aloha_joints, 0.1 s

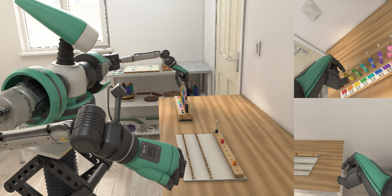R joints -32 87 51 98 118 -57 13, 512 -387 210, 1 60 -80, 100 -3 -1, 13, tips 15 27 124, 15 67 126, 6 44 74, -10 41 66, -21 39 60. L joints 100 99 -87 72 100 -57 -18, 425 698 136, 0 0 -100, -98 -21 0, 7, tips 15 -31 124, 16 -63 126, 6 -44 74, -10 -41 66, -21 -39 59. Torso joints 201. Base. Camera 603 -880 522, -24 93 -28, 97 24 -5
[1.739, 1.731, -1.513, 1.252, 1.750, -1.000, -0.319, 0.08, 0.015, -0.031, 0.124, 0.016, -0.063, 0.126, 0.006, -0.044, 0.074, -0.010, -0.041, 0.066, -0.021, -0.039, 0.059, -0.566, 1.515, 0.897, 1.706, 2.051, -0.993, 0.236, 0.14, 0.015, 0.027, 0.124, 0.015, 0.067, 0.126, 0.006, 0.044, 0.074, -0.010, 0.041, 0.066, -0.021, 0.039, 0.060, 0.201, 0.000, 0.000, 0.000]

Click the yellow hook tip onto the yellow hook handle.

[1.739, 1.731, -1.513, 1.253, 1.750, -1.000, -0.318, 0.00, 0.015, -0.036, 0.124, 0.016, -0.058, 0.126, 0.006, -0.044, 0.074, -0.010, -0.040, 0.066, -0.021, -0.039, 0.059, -0.566, 1.515, 0.897, 1.706, 2.051, -0.993, 0.235, 0.14, 0.015, 0.027, 0.124, 0.015, 0.066, 0.125, 0.006, 0.044, 0.074, -0.010, 0.041, 0.066, -0.021, 0.039, 0.060, 0.201, 0.000, 0.000, 0.000]
